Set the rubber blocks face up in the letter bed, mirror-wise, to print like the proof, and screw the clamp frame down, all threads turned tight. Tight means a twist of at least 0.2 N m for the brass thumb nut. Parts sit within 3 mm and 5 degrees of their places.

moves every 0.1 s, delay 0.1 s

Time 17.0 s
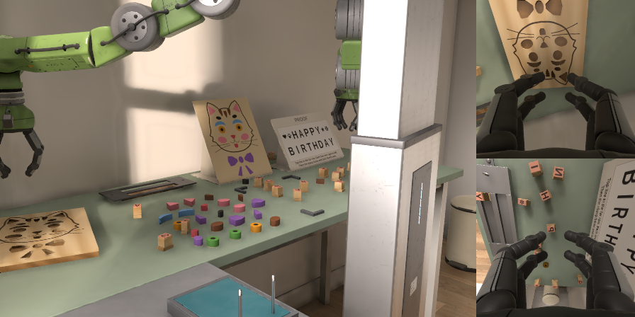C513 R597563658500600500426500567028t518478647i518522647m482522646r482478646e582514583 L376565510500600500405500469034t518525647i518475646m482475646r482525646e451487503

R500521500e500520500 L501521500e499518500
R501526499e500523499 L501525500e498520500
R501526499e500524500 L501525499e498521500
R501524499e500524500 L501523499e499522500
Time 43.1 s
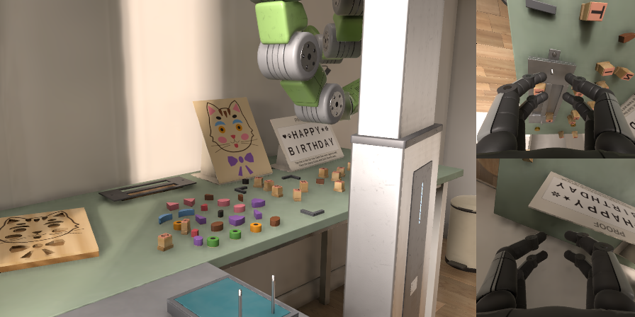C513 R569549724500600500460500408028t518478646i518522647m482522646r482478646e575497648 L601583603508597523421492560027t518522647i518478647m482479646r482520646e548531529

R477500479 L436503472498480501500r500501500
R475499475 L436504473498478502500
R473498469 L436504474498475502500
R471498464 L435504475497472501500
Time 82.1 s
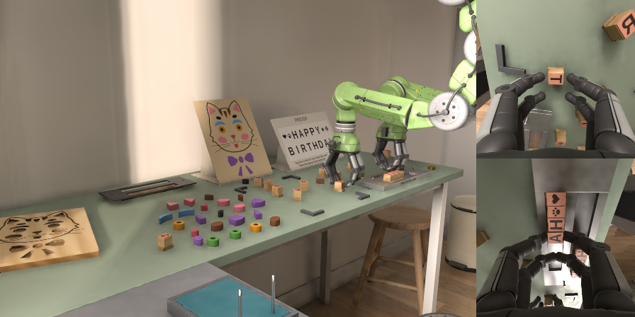C513 R626593629496600493568497427017t518483646i518517646m482505642r482495641e703543619 L581596597500600500423500564033t518524647i518475647m482475647r482525647e636536544

R500500501498500498500t500499500i500501500m500501500r500499500 Lt500496499i500506499m500506499r500494499
Rt500498500i500501500m500501500r500499500 Lt501487495i500518493m500518493r500482493
R501499500499500499500t500498499i500501499m500501499r500498499 Lt501480490i500530485m500527486r500473486
R501499500t500498500i500501500m500502500r500498500 Lt500474487i500535481m500531482r500469482
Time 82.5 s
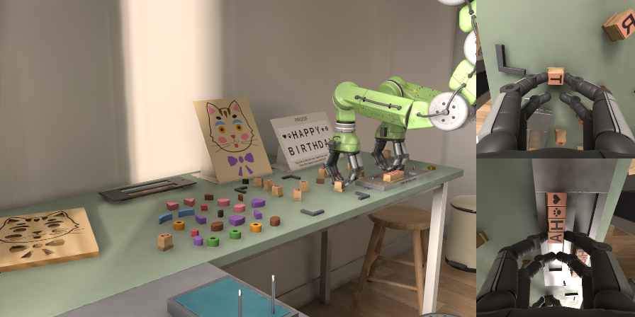C513 R625593630498600491568494427023t518481646i518519647m482507643r482493642e701543619 L581596598500600500423500564019t518518646i518482646m482489643r482511644e636536544

R500495500t500498500i500502500 L502493500m500521488r500479488
R501488500i500501500 L505482501500501500500t500474488i500535481m500521488r500479488
R502483503500501500500t499500500m500506501r500494501 L511471504500502500500t500475488
R504483510500504500500t500500501i500501500m500509503r500491503 L518465508500503500500
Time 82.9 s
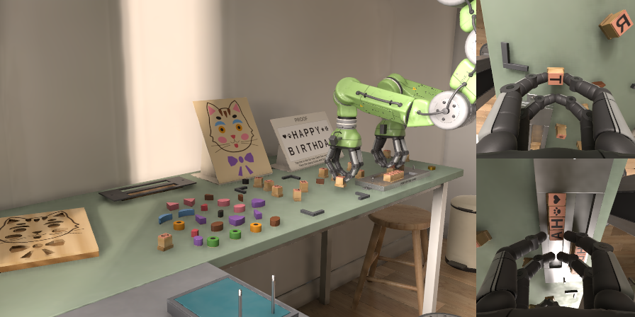C513 R626590630498600490568494427026t518479646i518521647m482509643r482491642e700542619 L582591598499600500424500565017t518516646i518483646m482495641r482505641e637535544

R506484521500508500500m500510503r500490503 L529467513500503499500
R508487531501512500500t501499500m500508503r500492503 L539473518500503499500
R510489540502515499500m500505502r500494502 L548481522500503499500
R511491547503516499500t500499500m500503501 L554488526500504500500
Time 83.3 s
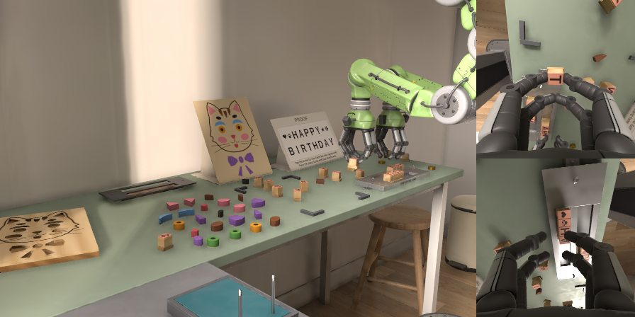C513 R628584640497600491558495419027t518479647i518521646m482519646r482481645e700541620 L595578604499600500427499568017t518516646i518483646m482495641r482505641e638532542

R512494552504517498500r500498501 L557495527500504499500
R513495554505518497500m500501500 L559500527500504499500
R513497554505518497500m500501500 L557506526500504499500
R512497552504517498500 L554510525500503499500
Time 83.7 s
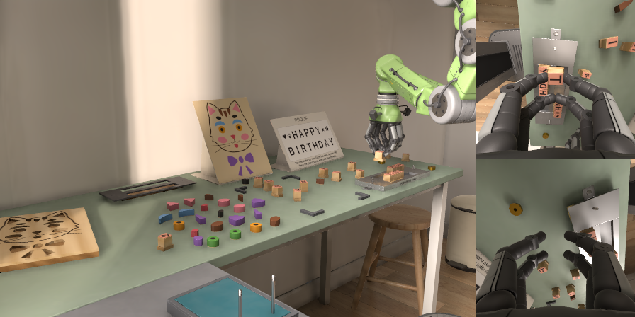C513 R633581662498600496535497407028t518478647i518521646m482521647r482478646e696540622 L618577616499600500430499572017t518516646i518483646m482495641r482505641e636532542

R511498548503516498500 L548514521500503498500
R510498542502514499500 L541517517
R508498532502511499500 L530517513501502499500
R505498520501507500500 L517514507
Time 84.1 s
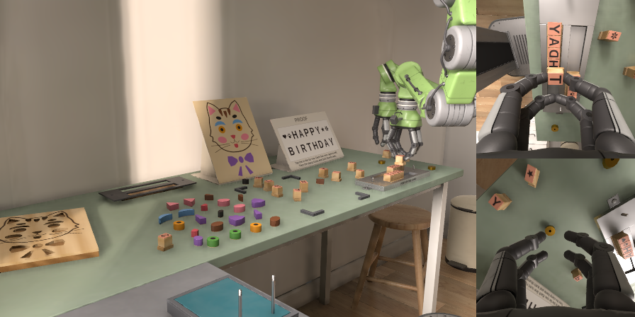C513 R637581683500600499513499401028t518478647i518521646m482522647r482478646e689539630 L638584625499600499434500575017t518516646i518483646m482495641r482505641e636535550

R502499510501503500500 L507512501501501499500
L500513497
R500499499 L497512496
L497509497
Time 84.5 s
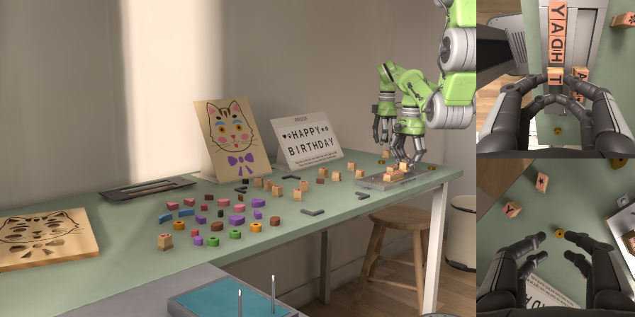C513 R638581686500600500510500400028t518478647i518521646m482522647r482478646e689539632 L639588625500600500434500575017t518516646i518483646m482495641r482505641e636537550

hold
L500501499
L500500499
hold
hold
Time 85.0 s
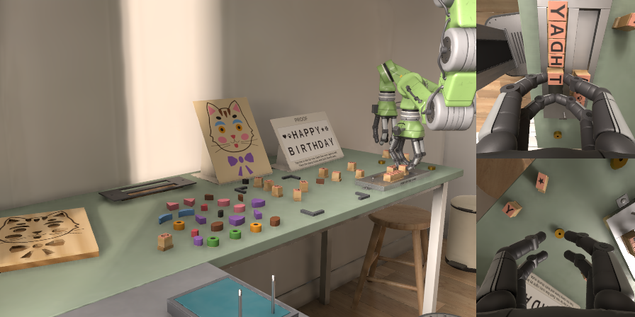C513 R638581686500600500510500400028t518478647i518521646m482522647r482478646e689539632 L639590625500600500434500575017t518516646i518483646m482495641r482505641e636537549

L500502499
L499504499
L499506499
L499506499501500501500
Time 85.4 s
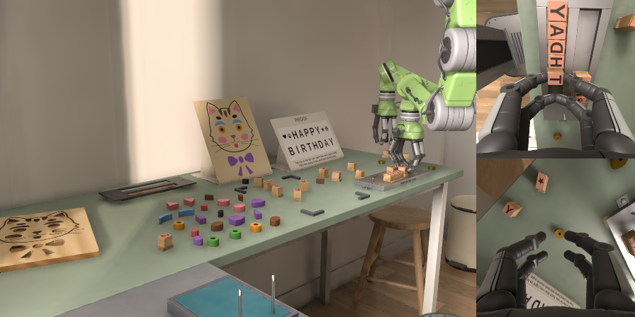C513 R638581686500600500510500400028t518478647i518521646m482522647r482478646e689539632 L638592625500600500434500575017t518516646i518483646m482495641r482505641e636537548

L499506497503500502500
L499504495504500503500
hold
hold
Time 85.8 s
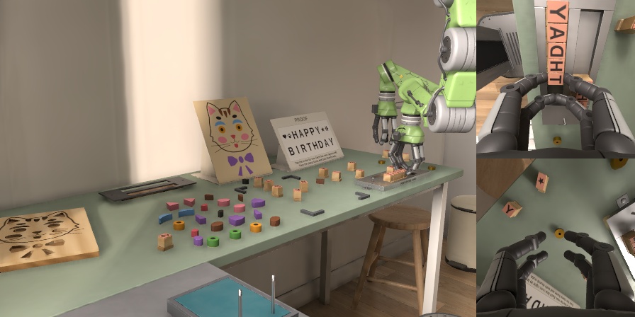C513 R638581686500600500510500400028t518478647i518521646m482522647r482478646e689539632 L638594624497600504434495575017t518516646i518483646m482495641r482505641e636538546

L500500498
hold
Lt500481491i501528487m500516491r500484491
R497499496500498500500 L500500498501500501500t500493498i500510497m500506498r500494498
R494499493500496500500 L500499498502500502500t500501500i500499500m500499500r500501500
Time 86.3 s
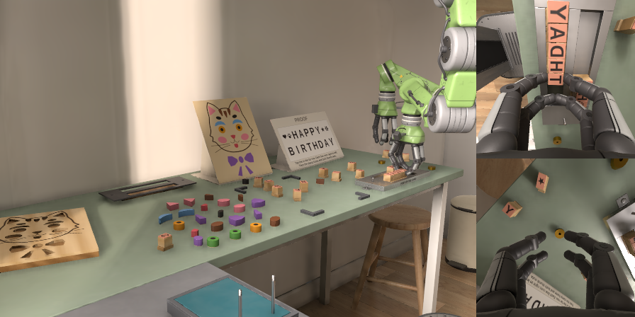C513 R637581686500600500511500401028t518478647i518521646m482522647r482478646e689539632 L638594624496600504434495575018t518516646i518482646m482495641r482505642e636538545

R490499490500494500500 L500499498502500502500t500501500i500499500m500499500r500501500
R487498488500493500500 L500500498502500501500t500501500i500498500m500499500r500501500
R483498486500491500500 Lt500502500i500498500m500498500r500502500
R482499485500489501500 L501498499i500498500m500498500r500502500
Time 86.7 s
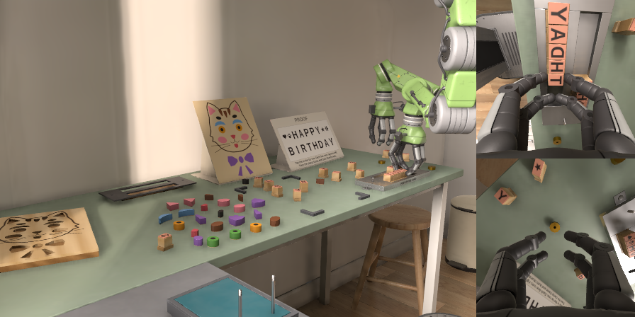C513 R633580682500600500519500402028t518478647i518521646m482522647r482478646e688539631 L638594624495600506434492575023t518519646i518480646m482493642r482507642e635538543

R480499483500488501500 L501492499t500502500
R479499481500487502500 L500485499500499500500t500501499i500500499m500497500r500503500
R478499480500487502500 L497483498500493500500t500501500i500499500m500492503r500508503
R478499480499487502500 L493485497500484500500m500490503r500510503
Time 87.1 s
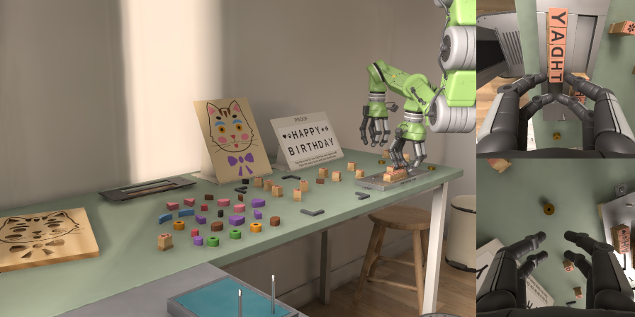C513 R623580674498600500539500408028t518478647i518521646m482522647r482478646e685538631 L637589623494600506432491572026t518521646i518479646m482489642r482511643e635538543

R477499480499487502500 L483487495500473500500m500491504r500509504
R477500481499486502500 L471488493500465500500m500494502r500507502
R477501481499486502500 L460489490499457499500m500496501
R478501481499487502500 L453491487498451498500
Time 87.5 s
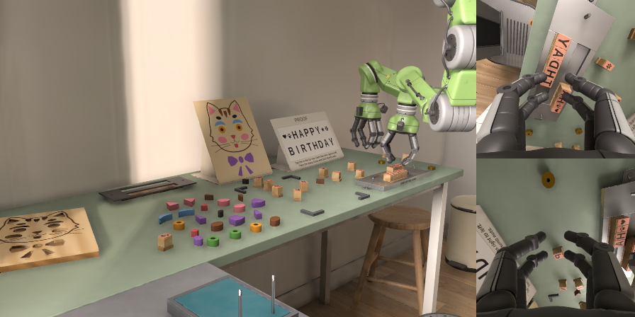C513 R614581666497600498554500416028t518478647i518521646m482522647r482478646e681538630 L628584621493600504409492540027t518522646i518478646m482480646r482520646e636537543

R479502481499488502500 L448493485499448497500
R480504483499488502500 L445495485500447496500
R482507484499489501500 L444496485501448497500
R484509486499491501500 L447496485500451498500
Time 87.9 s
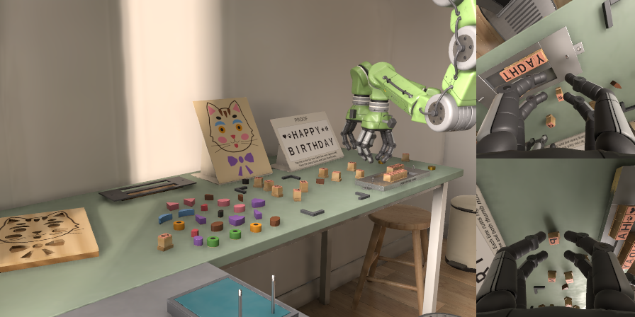C513 R604583658496600496570500428028t518478647i518521646m482522647r482478646e676537630 L604581614499600500409499459027t518522646i518478646m482479646r482521646e635537546

R487512488499492501500 L453497486500456499500
R489513490500493501500 L460498488500463500500
R493513493500495501500 L472499492500474501500
R496509496 L484499495500485501500
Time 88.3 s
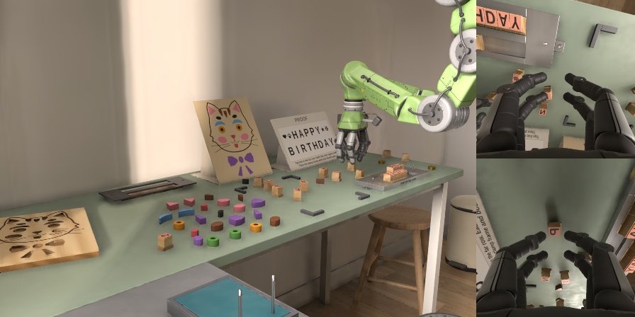C513 R599588654496600495577500436028t518478647i518521646m482522647r482478646e673537630 L587581609501600500443501418027t518522646i518478646m482479646r482521646e632538550

R500505498 L494499498500493501500
L498499499
hold
hold
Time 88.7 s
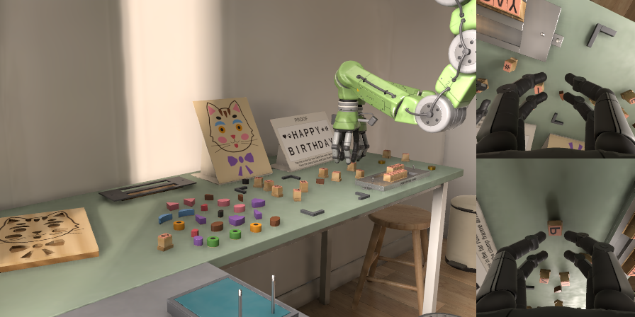C513 R599590654495600495577500436028t518478647i518521646m482522647r482478646e673537630 L585581609500600500448500414027t518522646i518478646m482479646r482521646e631538550

hold
hold
R501506500t500497500i500504500m500503500r500497500
R501512500
R501513500i500503500r500497500
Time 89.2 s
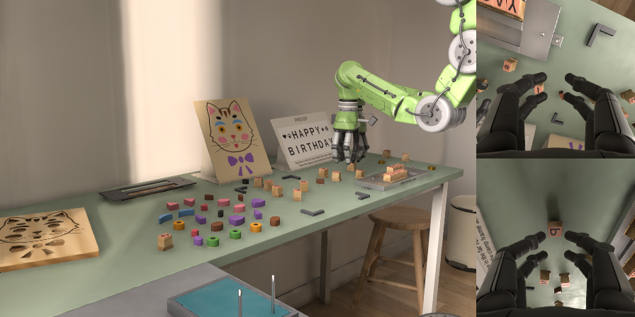C513 R599592654495600494577500436032t518476647i518524647m482524647r482477647e674538630 L585581609500600500448500415027t518522646i518478646m482479646r482521646e631538550

R500509500
R501505500
hold
hold
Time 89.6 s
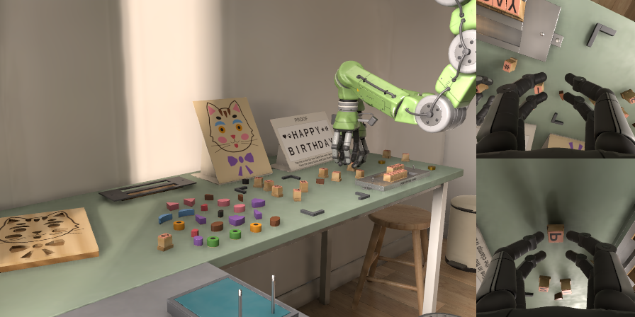C513 R599595654495600495577500436034t518475647i518525647m482525647r482475647e674538630 L585581609500600500448500415027t518522646i518478646m482479646r482521646e631538550

hold
Rt500506500i500495500m500494500r500505500 L494499496500495500500
R501500500500499500500t500512500i500489500m500489500r500511500 L485498492500490500500
Rt500504499i500495499m500495499r500505499 L476497488500485500500
Rt500511496i500482494m500483494r500518494 L469497484500480500500
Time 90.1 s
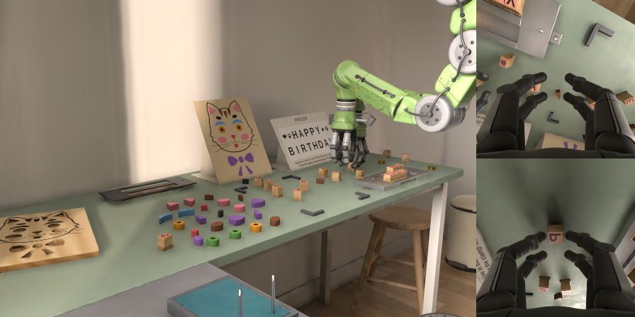C513 R599595654495600494577500437022t518482647i518520647m482518647r482481647e674538630 L581580607500600500456500410027t518522646i518478646m482479646r482521646e630538551

Rt500519490i500471485m500473486r500527486 L462497480500475500500
R501497499t500526487i500465481m500468482r500532482 L457498478499473500500
R501487497500502500500t500525488i500467482m500478487r500522487 L453498476499471501500
R503476493500503500500t500525488i500466482m500479488 L451498474500470501500
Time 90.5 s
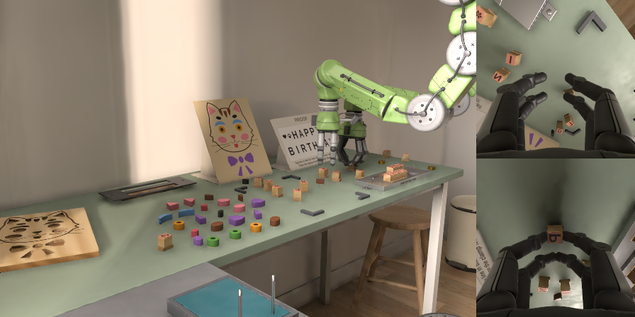C513 R599594654495600494577500436018t518483645i518517645m482505641r482495641e674538629 L564580598501600500491500400027t518522646i518478646m482479646r482521646e622537554

R509469485500504500500 L451500473500469501500
R517468475500505500500 L452502474500470501500
R525475463500506499500 L454504475499471501500
R531486455500506499500 L458507477499473501500
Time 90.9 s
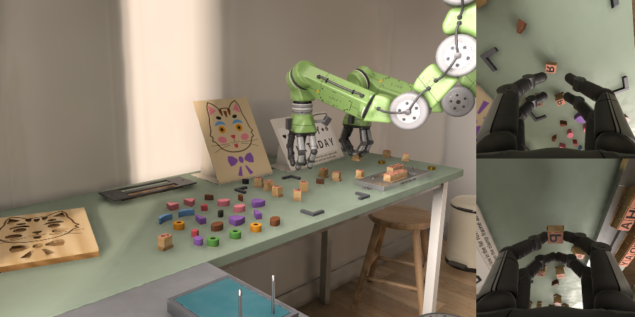C513 R603583648494600495573501432018t518483645i518517645m482505641r482495641e678538627 L546580588501600501530500405027t518522646i518478646m482479646r482521646e613536556

R533499453500506499500 L464512480500477501500
R532508456499505499500 L470516484500481502500
R525514466499504499500 L479517489500487502500
R516516479 L488516494500492501500
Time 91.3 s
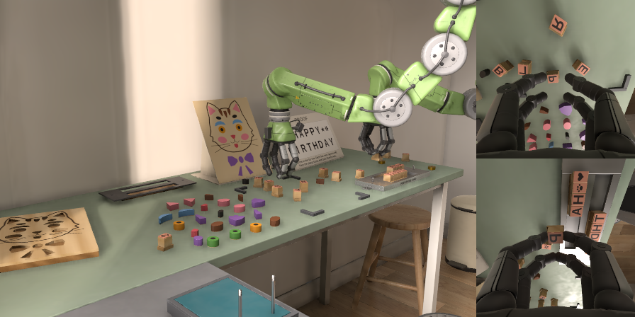C513 R617582628494600496567501426018t518484645i518517645m482505641r482495641e695541620 L528586579501600500563500422027t518522646i518478646m482479646r482521646e600534556

R510517492499501500500 L496510499
R507516500
R505511503
R504506502 L502499500
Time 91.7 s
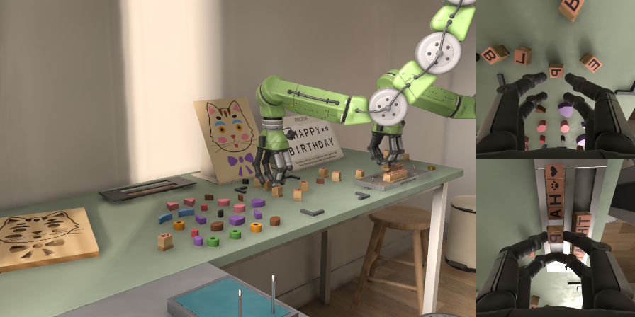C513 R620588625495600496566500425018t518484645i518517645m482505641r482495641e699542620 L526590578501600500566500425027t518522646i518478646m482479646r482521646e599534556

hold
R502501500
hold
hold
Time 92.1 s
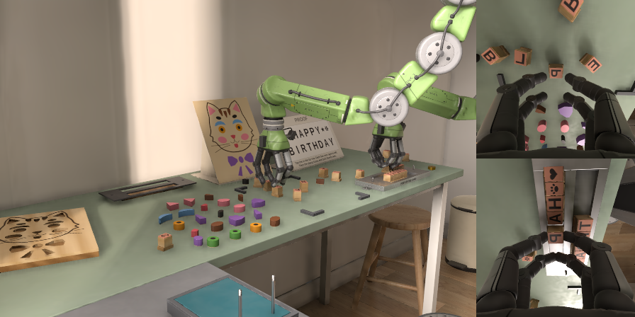C513 R621590625494600496566500425018t518484645i518517645m482505641r482495641e699542619 L526590578500600500566500425027t518522646i518478646m482479646r482521646e600534556

L501499500
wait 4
R503501501 L502505500t500503500i500497500m500496500r500504500
R504502502501499500500 L502511501500499500500
R503505502 L502513501
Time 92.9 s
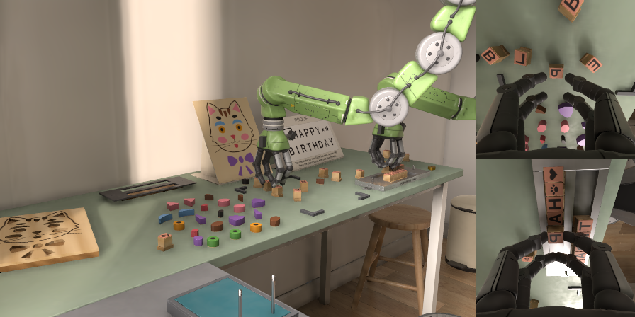C513 R621590625494600496566500425018t518484645i518517645m482505641r482495641e700542619 L526591578500600500566500425028t518522646i518478646m482478646r482522646e600534556

R502506501 L501509500r500501500
R502505502498500498500 L501505500500500501500
R502503503496500497500
hold
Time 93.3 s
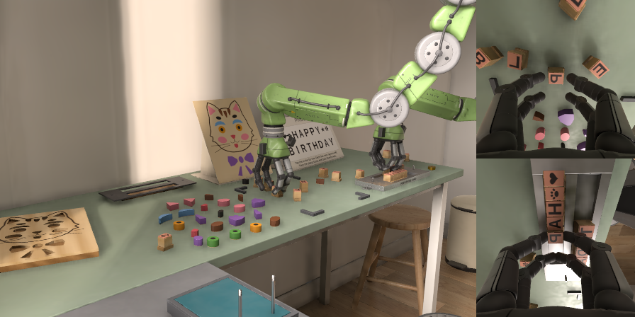C513 R622593626496600495566499425018t518484645i518517645m482505641r482495641e700542619 L527595578500600500567500425033t518524646i518475646m482475646r482525646e600535556

R502500502
hold
hold
hold
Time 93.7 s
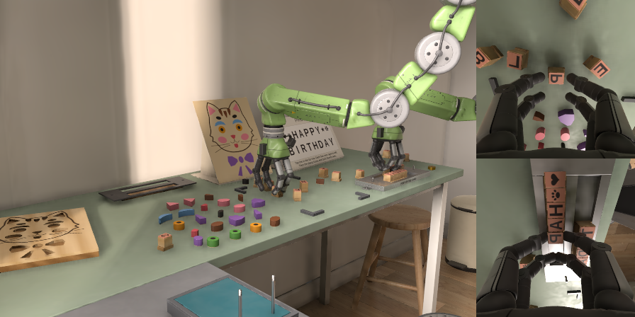C513 R622593627498600493566496425017t518484645i518517645m482505641r482495641e699542620 L526595578500600500567500425033t518524646i518475646m482475646r482525646e600535556

hold
R501500500
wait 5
Rm500480488r500520488
Rm500481488r500519488
Rt500517493i500475489m500487492r500513493 Lt500497500i500503500m500502500r500497500
R502500501499500499500t500505498i500492498m500498498r500502498 Lt500491500i500508500m500508500r500492500
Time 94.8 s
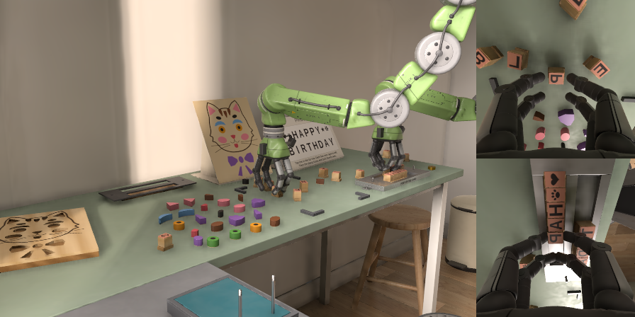C513 R622593626498600493566496425018t518484645i518517645m482505641r482495641e699542620 L526595578500600500567500425032t518524646i518476646m482475646r482525646e600535556

R502500502498500498500t500499500i500501500m500503500r500497500 Lt500489500i500511500m500511500r500489500
R501500502498500498500t500499500i500501500m500504500r500496500 Lt500495500i500506500m500510500r500490500
Rt500498500i500501500m500504501r500496501 Lt500501500i500499500m500504500r500495500
R501499501499500500500t500498500i500501500 Lt500498499i500502499r500499500
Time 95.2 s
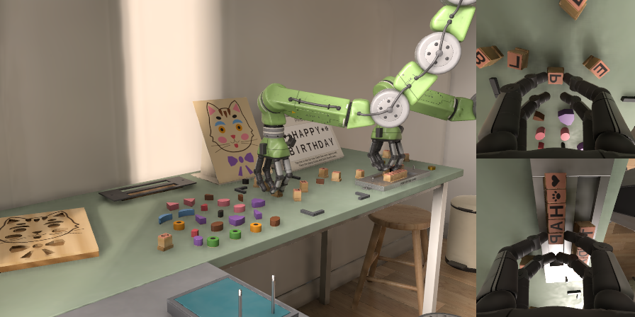C513 R622593627500600491566493425022t518482646i518520646m482508641r482492641e697542620 L526595578500600500567500425021t518518647i518481647m482485646r482515646e600535556

R501497500i500501499r500498500 L502497500t500487495i500517494m500512495r500487494
R501491500 L504486501t500478490i500530486m500525487r500475486
R502485500500501500500m500504501r500496501 L508475504t500473486i500538479m500532481r500468480
R504485502500506500500i500501501m500508503r500492504 L516467509m500524486r500477486
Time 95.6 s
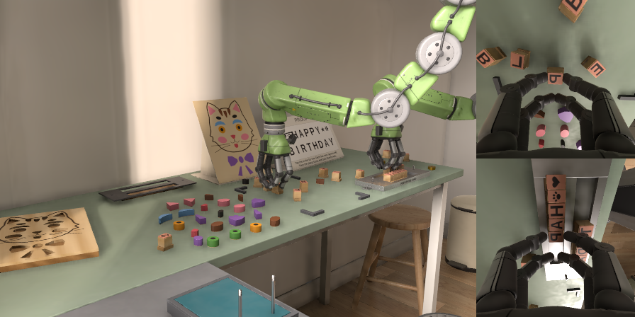C513 R622591627500600490566493425025t518480646i518520645m482510642r482489641e697542620 L527592579499600500567500425018t518516646i518482647m482494642r482505642e601535556

R506488505500512500500t500499500m500510503r500491504 L524465514
R509489511500518500500i500501501m500508503r500492503 L535469520t501475488
R512489516500524499500t501498501m500506502r500495502 L544476525
R516490520501530499500m500503502 L552483529
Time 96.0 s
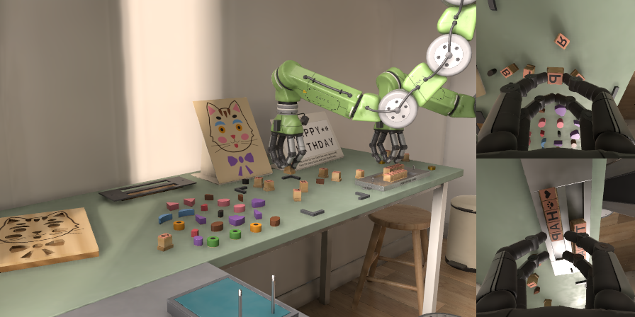C513 R625585631497600490545493411027t518479646i518522646m482520645r482480645e699541620 L541578587499600500567501425017t519515646i518482646m482494642r482504642e610536556

R519492523502534499500 L557489531
R520494525503537499500 L561494532500501499500
R520495526503538498500e506501497 L563498531e531497493
R520496527502539497500e505501496 L565501529e529495490
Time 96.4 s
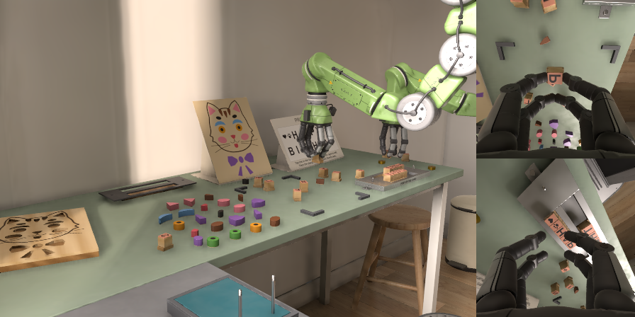C513 R632582641495600495501495400028t519478647i518522646m482522647r482478646e704542618 L562574599498600500566501425017t519515646i518482646m482494642r482504642e620537556

R520496527502539496500 L565503527e525498489
R520498526502538496500 L565506526e520504489
R518498525502537497500 L565508525e515505490
R517499523501534497500 L563511523
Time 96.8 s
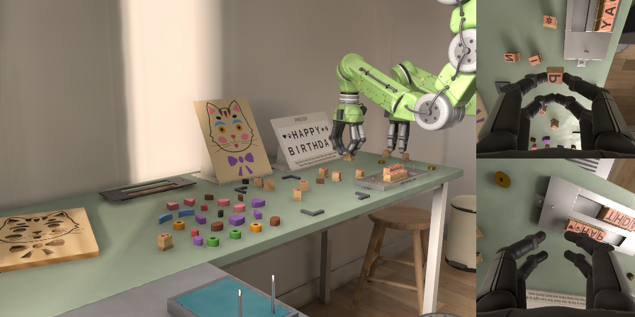C513 R640581652498600499447498415028t519478647i518522646m482522647r482478646e705542617 L588576610498600500566501425017t519515646i518482646m482494642r482504642e631537551

R516499521501531498500 L559513520
R513500517501526499500 L551516517
R511499513501521499500 L541517513
R507499509500514499500 L526516508
